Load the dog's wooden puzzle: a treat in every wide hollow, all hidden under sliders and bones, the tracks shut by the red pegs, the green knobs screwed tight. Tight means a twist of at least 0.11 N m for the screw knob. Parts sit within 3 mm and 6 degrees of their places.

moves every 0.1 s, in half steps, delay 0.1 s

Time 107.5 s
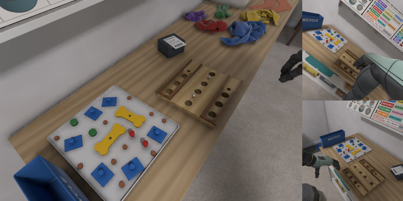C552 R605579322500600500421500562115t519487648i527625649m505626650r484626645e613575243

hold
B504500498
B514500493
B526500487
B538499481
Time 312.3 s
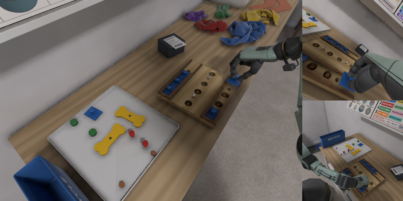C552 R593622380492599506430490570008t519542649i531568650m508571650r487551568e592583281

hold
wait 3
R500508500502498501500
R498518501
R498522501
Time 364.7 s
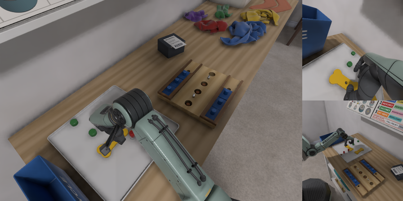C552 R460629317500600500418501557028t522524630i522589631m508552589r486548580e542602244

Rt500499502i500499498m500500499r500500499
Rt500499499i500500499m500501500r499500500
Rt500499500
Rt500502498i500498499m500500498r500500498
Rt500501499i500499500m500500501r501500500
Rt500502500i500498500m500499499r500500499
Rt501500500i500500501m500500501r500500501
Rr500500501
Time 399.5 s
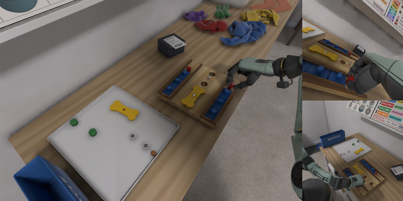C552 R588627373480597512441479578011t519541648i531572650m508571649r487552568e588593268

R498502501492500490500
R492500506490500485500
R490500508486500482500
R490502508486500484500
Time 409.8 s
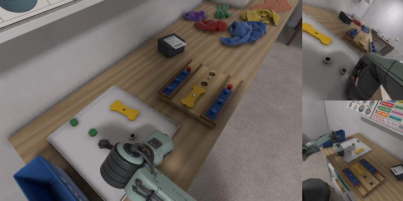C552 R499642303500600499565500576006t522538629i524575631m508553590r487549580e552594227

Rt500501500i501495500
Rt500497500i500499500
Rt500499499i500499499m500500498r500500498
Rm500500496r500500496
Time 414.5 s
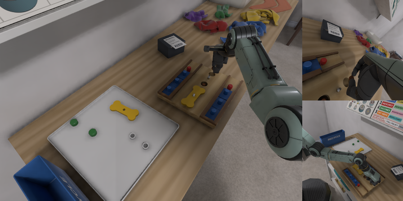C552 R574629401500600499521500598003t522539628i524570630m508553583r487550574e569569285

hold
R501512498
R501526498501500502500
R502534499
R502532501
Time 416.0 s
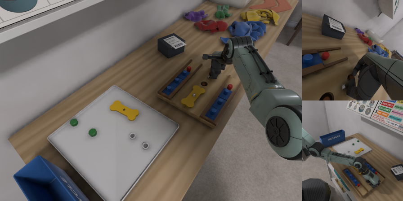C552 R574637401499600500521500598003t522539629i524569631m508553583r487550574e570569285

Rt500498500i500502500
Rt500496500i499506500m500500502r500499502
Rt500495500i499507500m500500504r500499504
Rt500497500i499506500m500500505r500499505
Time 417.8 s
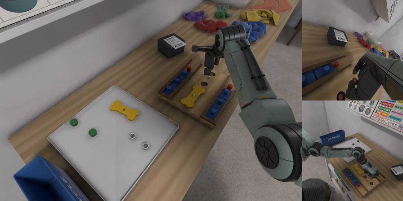C552 R559623394499600501524499597012t522534628i523578631m508553590r487549579e564574279

R407498455498510499500
R407500455498508499500
R407500455498508499500
R406500456498510499500
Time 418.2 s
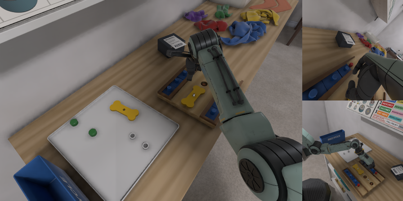C552 R539623384500600501531499595012t522534628i523578631m508553590r487549579e555578272

R406500456499510502500
R406500456499510502500
R407500455498508499500
R407500455498508499500
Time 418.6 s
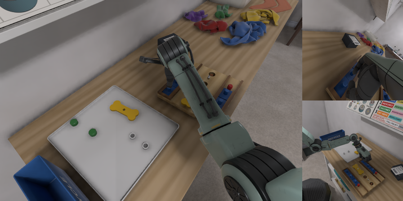C552 R518623375499600501539499592012t522534628i523578631m508553590r487549579e546580267

R408502457498510499500
R408500457500510500500
R406498456499508502500
R407502455498508501500
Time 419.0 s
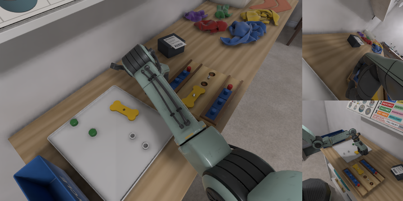C552 R497623365500600501545499589012t522534628i523578631m508553590r487549579e536578265

R408504457498510499500
R409508459500510500500
R419514462500506500500
R434520468500504500500
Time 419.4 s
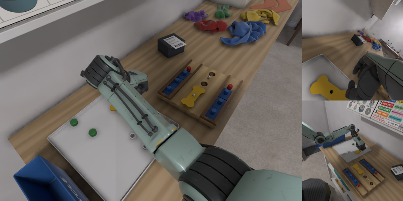C552 R477624356500600501552500586012t522534628i523578631m508553590r487549579e525574264

R454520478
R476518488
R489512495
hold
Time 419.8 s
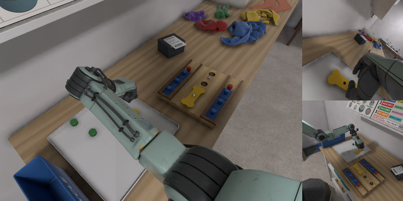C552 R469628351500600501553499585012t522534628i523578631m508553590r487549579e518570263

hold
hold
hold
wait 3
R500514500t500497500i499504500
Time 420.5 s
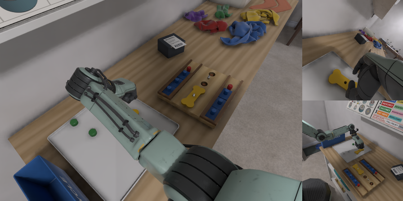C552 R469629351500600501553500585012t522534628i523578631m508553590r487549579e518570263

R500528500498500499500t500493501i499507500
R500542500t500490501i499510500
R502550501t500493500
R502546499
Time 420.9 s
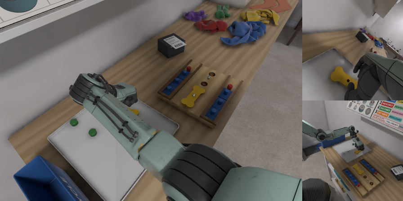C552 R469636351500600499553500585024t522526629i522586631m508553590r487549579e518569264

R500534500
R498522499
R500514500
hold
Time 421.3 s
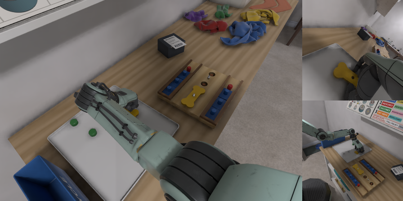C552 R469643351500600500553500585026t522525629i522588630m508553590r487549579e517568265

hold
Rt500502500i500499500
Rt500505500i500495500
R501504498
Rt500504500
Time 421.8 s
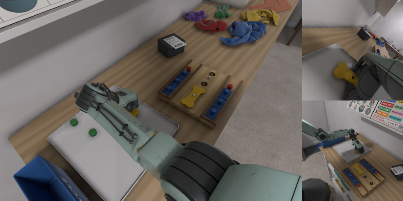C552 R469643351500600500553500585024t522526629i522587630m508553590r487549579e517568265

Ri500496501
Rt500499499i500499500
Rt500501499i500497499m500500497r500500498
Rt501504498i501496498m500499496r500500496
hold
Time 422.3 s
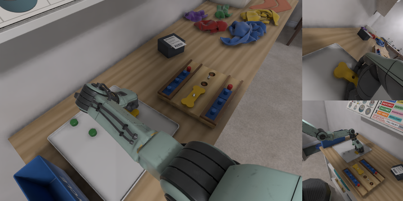C552 R469643351500600500553500585020t522528628i523583629m508553588r487549578e517568265

Rt501505499i501495499m500500496r500500496
Rm500500496r500500497
Rm500500496r500500497
Ri500494499m500500496r500501497
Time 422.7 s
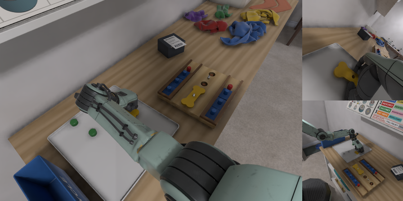C552 R469643351500600500553500585018t522530628i523582629m508552583r487549574e517569264

hold
Rm500500496r500501497
R500502500
Rm500501497r500501497
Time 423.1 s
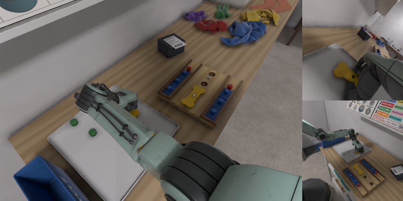C552 R469643351500600500553500585018t522530628i523582629m508552579r487550570e517569264

R500500500
R500496500
R500492500m500501499r499501499
R499478502
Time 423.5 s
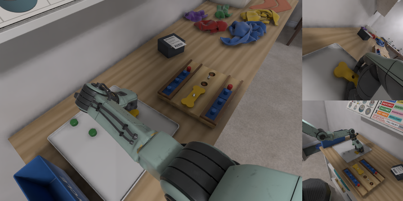C552 R469643351500600500553500585019t523530629i523582630m508553577r487551568e517569264

R501460502
R517436507
R533424515500496500500
R555436525500486500500
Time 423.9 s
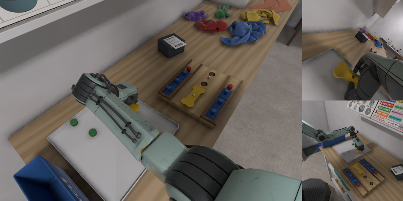C552 R471632352500600500552500585019t523530629i523582630m508554576r486551567e519571263

R574456532498474499500
R582476534498468499500
R580486534500464500500
R578494533500464500500
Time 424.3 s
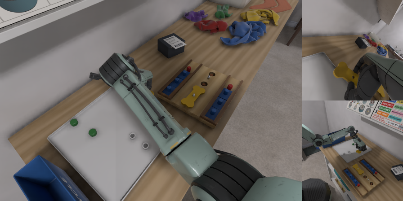C552 R487623359500600499534501594019t523530629i523582630m508554576r486551567e531577262

R578498533502464501500
R578500533502464501500
R578502533500464500500
R578500535500464500500
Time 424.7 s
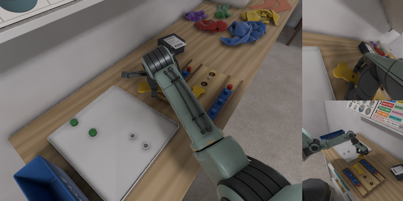C552 R504623366500600499507501600019t523530629i523582630m508554576r486551567e543582261

R578500535502464501500
R578500533502464501500
R579500531500464500500
R580500534500464500500
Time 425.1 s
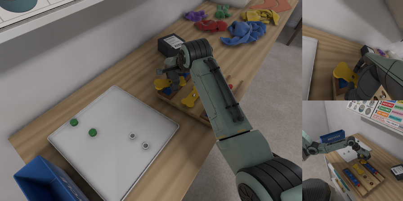C552 R521623374500600500479500598019t523530629i523582630m508554576r486551567e553583263

R578500533499464502500
R578500535499464502500
R578500533500464500500
R578500533500464500500
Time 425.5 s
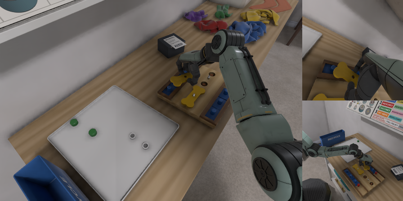C552 R538623381500600499453500588019t523530629i523582630m508554576r486551567e562580271

R576502533500464500500
R576504533502466501500
R572508532502468501500
R565514528500474500500
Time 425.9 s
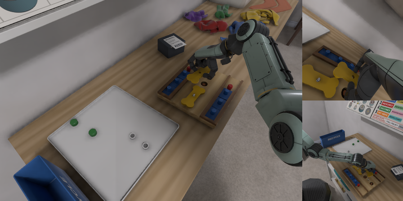C552 R555624388499600500431500572019t523530629i523582630m508554576r486551567e571571283

R557518526500482500500
R545520518500490500500
R527518509501496498500
R512512503
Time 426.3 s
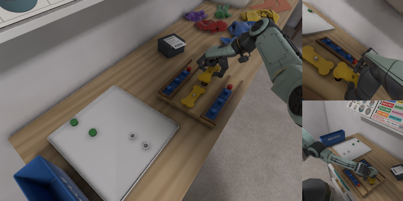C552 R566629393499600499422500563019t523530629i523582630m508554576r486551567e579559294

hold
hold
R500500500
hold
hold
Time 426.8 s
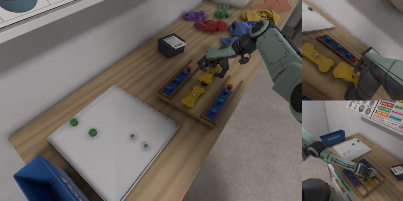C552 R567630393500600499422500563019t523530629i523582630m508554576r486551567e580558295

hold
R499512504
R498524506502500501500
R499528504t499504498i501494498
R500530500
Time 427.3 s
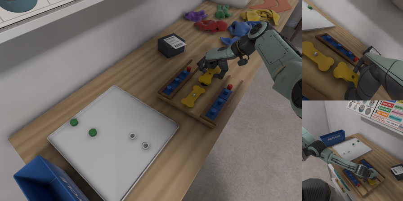C552 R567632394500600500422500563019t523530629i523582630m508554576r486551567e580556296

R500522500
R501518498
hold
hold
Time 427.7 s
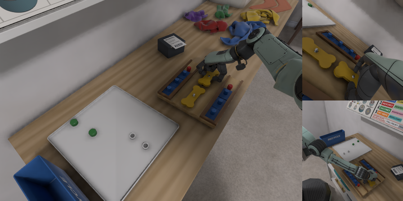C552 R567637394500600500422500563019t522530628i523582630m508554576r486551567e581553298

hold
R500498500
hold
R500500500
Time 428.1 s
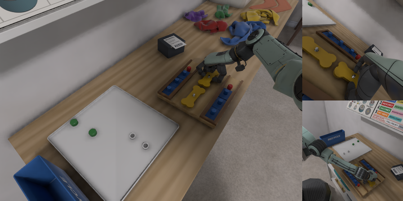C552 R567637394500600500422500563019t522530628i523582630m508554576r486551567e581554298

hold
hold
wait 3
Rt500504499
Rt500502500i500497500
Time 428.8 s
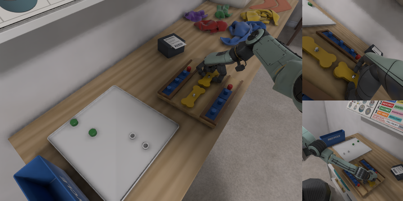C552 R567637394500600500422500563019t522530628i523582630m508554576r486551567e581554297

R499500502t500499500i500499500
Ri500501500
R499502502t500499499
Ri500501500
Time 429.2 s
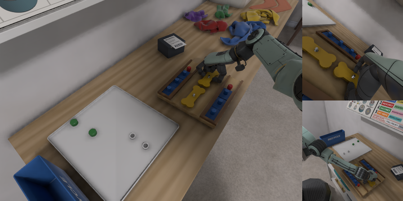C552 R567637394500600500422500563020t522529629i523582630m508554576r486551567e581554298

Rt500499500i500502500
Rt499495500i499505500
Ri499506500
Ri499505500
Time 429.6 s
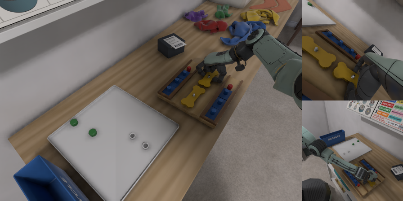C552 R567637394500600501422500563023t522527629i523584629m508554576r486551567e581553298

Rt500499500i500504500
Rt500501500
hold
Ri500500501
Rt500502500i499498501m500498513r501497512
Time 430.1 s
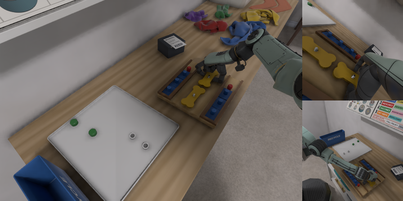C552 R567638394500600500422500563029t522524628i522590629m508554576r486551567e581553298

R500494500t501504499i500496500m500498510r501497509
R500482500t500499500i499499501m499501509r500500508
R500464500t500498500m499501505r500500504
R501444498i500501501
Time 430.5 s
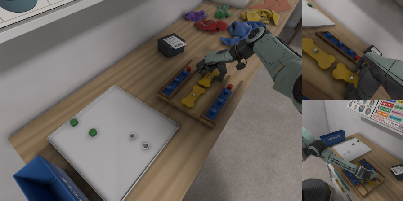C552 R567635394500600500422500563025t522526628i522587630m508553586r486549577e580555297

R501444498
R500460500
R500478500
hold
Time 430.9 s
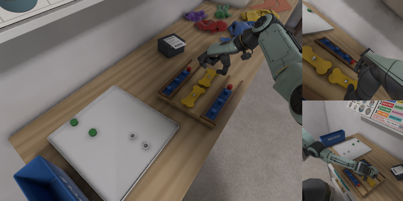C552 R567625394500600501422499563027t522524628i522588631m507553590r487548579e580559294

hold
hold
hold
Rt500500502i499502503
Rt501494511i498510512
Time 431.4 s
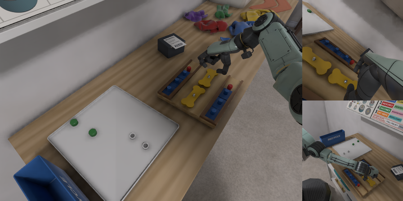C552 R567624394500600500422500563027t522524628i522588631m507553590r487548580e580559294

Rt501482519i497524518
Rt500473518i498533513
Rt498471509
Ri501511500
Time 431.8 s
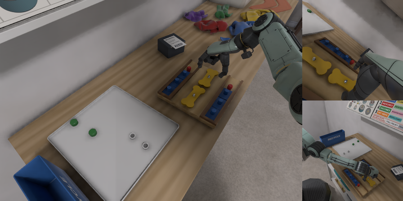C552 R567624394500600500422500563064t522502649i519619649m507553590r487548580e580558294

Rt498491499i501503500
Rt499496499
Rt499498499
Rt499502500
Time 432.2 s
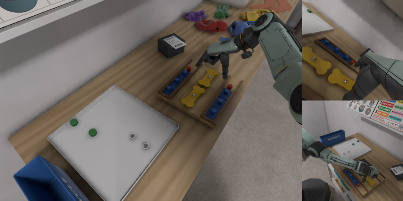C552 R567624394500600500422500563082t520488648i520625648m507553590r487548580e580558294

R495492497t500508501i500496501
R486478492t500511501i500493501
R463472482t500511501i500490501
R436474467i500490501
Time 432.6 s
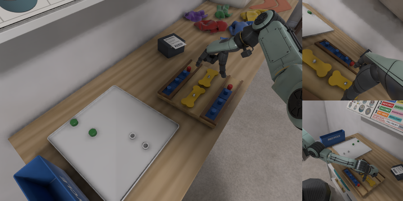C552 R565621393500600500423500563072t520495648i520619650m507553590r487548580e579560293

R417482455t500506500i500490500
R408488451i500490500
R402494447t500501498i500489500
R402498447498498501500t500504499i500489500
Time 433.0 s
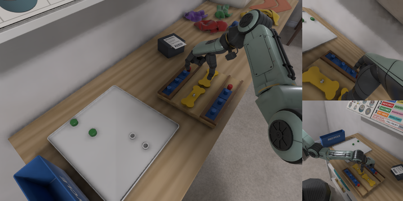C552 R547617383500600501423500563057t520503649i520606650m507553590r487548580e571570284

R400500447t500508500i500489500
R402500447t500511500i500489500
R402500447t500511500i500489500
R402500447500498500500t500511500i500490500
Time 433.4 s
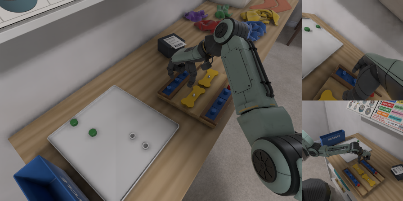C552 R525617372500600500422500563042t520512649i520593650m507553590r487548580e562578274

R402500447t499511500i499495500
R402500447t500510500i500497500
R402500449499498502500t500501500i500497500m500500499
R402500447t500498500i500499500m501500500
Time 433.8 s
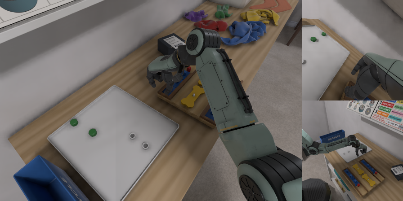C552 R504617360500600500422500562026t519524649i520586650m507553590r487548580e554582266

R402498447t500501500i500499500
R402500447500498500500t500501500i500499500m500500501
R402500447t500505499i500495499m500500499r500500499
R402500447t500501500i499500500m499500500r500500501
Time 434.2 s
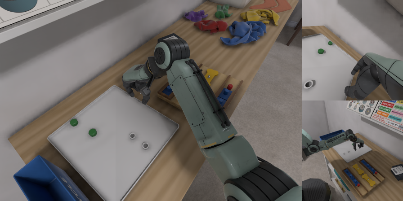C552 R482617349500600500421500561026t520524649i520585650m508552590r487548580e546583260

R402500447
R404500448499498502500t500503500i500498500m499500500r500500499
R404502448t500501500i500501500m500500501r500500499
R404506448i500499500
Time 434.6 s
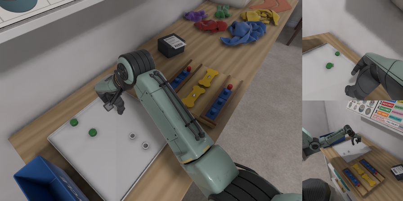C552 R460617337500600500420500561022t520526648i520583650m507552589r487549579e538583257

R411512452t500501500i500502500r500500501
R424518459
R446522469
R470520482
